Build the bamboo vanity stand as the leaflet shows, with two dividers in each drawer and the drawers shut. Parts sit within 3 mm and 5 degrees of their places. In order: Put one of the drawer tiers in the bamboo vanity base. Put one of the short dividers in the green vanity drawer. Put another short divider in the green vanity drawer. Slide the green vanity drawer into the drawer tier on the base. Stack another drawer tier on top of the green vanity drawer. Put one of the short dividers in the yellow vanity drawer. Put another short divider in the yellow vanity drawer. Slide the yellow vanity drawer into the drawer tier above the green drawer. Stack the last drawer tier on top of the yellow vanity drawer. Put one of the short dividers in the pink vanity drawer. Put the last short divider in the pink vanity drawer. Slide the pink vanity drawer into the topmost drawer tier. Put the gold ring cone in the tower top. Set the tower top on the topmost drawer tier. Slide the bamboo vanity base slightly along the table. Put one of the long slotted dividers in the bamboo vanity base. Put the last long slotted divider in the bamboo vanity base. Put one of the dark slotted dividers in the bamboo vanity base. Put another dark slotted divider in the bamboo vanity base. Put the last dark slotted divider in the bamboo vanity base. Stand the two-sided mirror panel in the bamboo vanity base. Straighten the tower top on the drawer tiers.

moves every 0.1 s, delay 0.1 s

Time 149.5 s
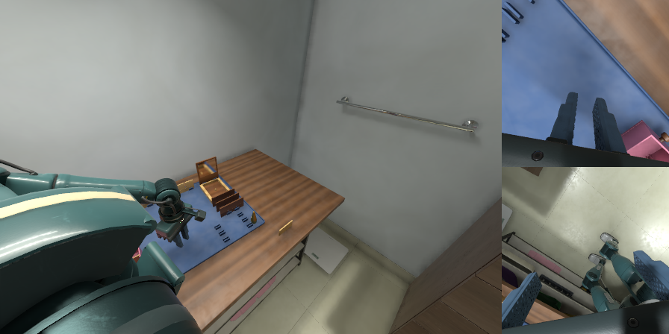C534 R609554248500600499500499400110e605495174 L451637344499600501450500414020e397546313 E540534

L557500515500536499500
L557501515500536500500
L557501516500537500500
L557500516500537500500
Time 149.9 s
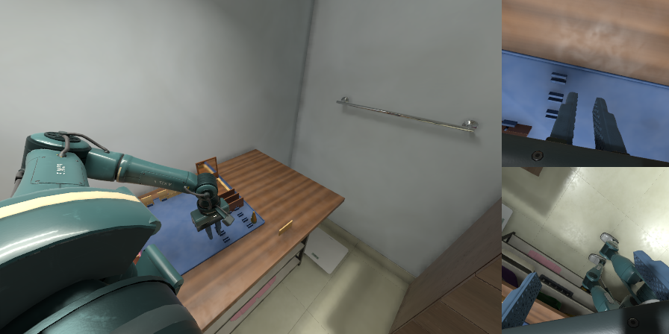C534 R609554248500600499500499400110e605496174 L477638351500600501411500454020e417546334 E540534

L556500516500537499500
L556500516500537499500e553500524
L557500516500537500500e556499520
L557500516500537500500e557501515
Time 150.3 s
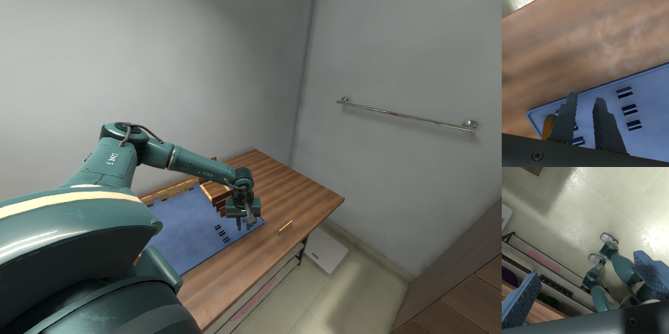C534 R609554248500600499500499400110e605496174 L502638358500600500400500510020e441547345 E540534

L556500516500537499500
L555499515501536499500
L552500514501534499500
L540505511500527500500
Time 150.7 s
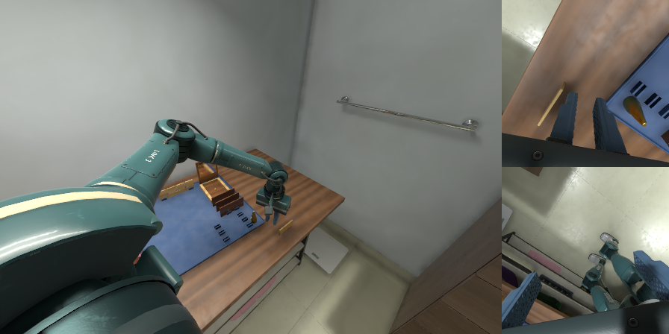C534 R609553248500600499500499400110e605495174 L527637364500600500421500561020e465549347 E540534

L524514507500517500500
L512517504501509499500
L504515502
L500509501
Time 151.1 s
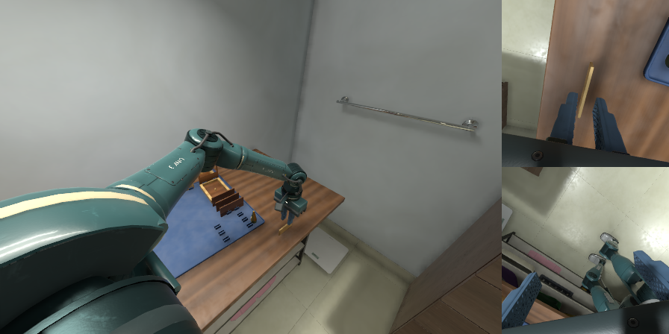C534 R609553248500600499500499400110e605495174 L537643367500600500437500577020e473554345 E540534

hold
hold
hold
L500507500
